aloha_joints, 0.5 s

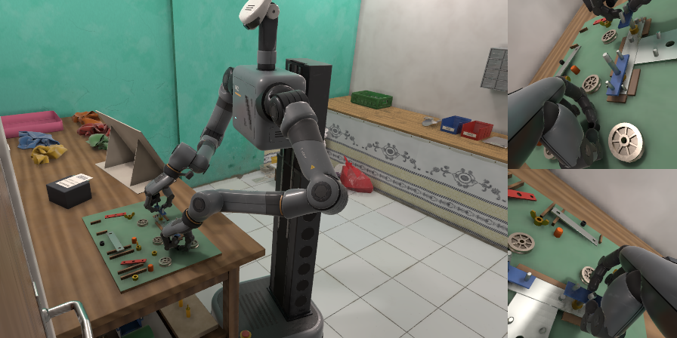R joints 13 27 -60 116 -9 -81 66, 441 -16 833, 0 0 -100, 100 5 0, 5, tips 17 29 108, 25 57 109, 6 44 64, -14 43 56. L joints -7 58 -41 124 19 -43 27, 416 184 791, 0 0 -100, -85 52 0, 1, tips 17 -32 107, 25 -56 109, 6 -45 63, -14 -42 57. Torso joints 696. Base. Camera 569 1180 1511, -35 -85 -40, -93 37 3
[-0.116, 1.005, -0.715, 2.173, 0.325, -0.743, 0.476, 0.02, 0.017, -0.032, 0.107, 0.025, -0.056, 0.109, 0.006, -0.045, 0.063, -0.014, -0.042, 0.057, 0.222, 0.474, -1.053, 2.021, -0.162, -1.409, 1.149, 0.05, 0.017, 0.029, 0.108, 0.025, 0.057, 0.109, 0.006, 0.044, 0.064, -0.014, 0.043, 0.056, 0.696, 0.000, 0.000, 0.000]

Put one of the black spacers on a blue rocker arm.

[-0.116, 1.005, -0.715, 2.173, 0.325, -0.743, 0.476, 0.00, 0.018, -0.038, 0.106, 0.025, -0.051, 0.106, 0.006, -0.045, 0.063, -0.013, -0.042, 0.057, 0.213, 0.473, -1.061, 1.989, -0.176, -1.376, 1.161, 0.00, 0.018, 0.034, 0.106, 0.024, 0.052, 0.106, 0.006, 0.045, 0.063, -0.013, 0.043, 0.057, 0.696, 0.000, 0.000, 0.000]
